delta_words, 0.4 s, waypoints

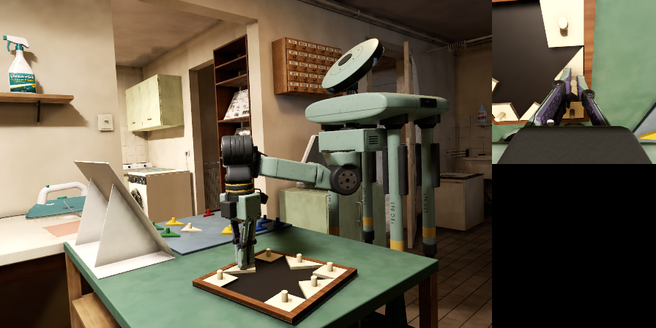R -20 259 743, 0 100 0, -70 0 71, 9. Base. Camera 294, 0 6 100, 100 5 0

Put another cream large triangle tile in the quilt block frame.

R right 0 open 15 B500500500
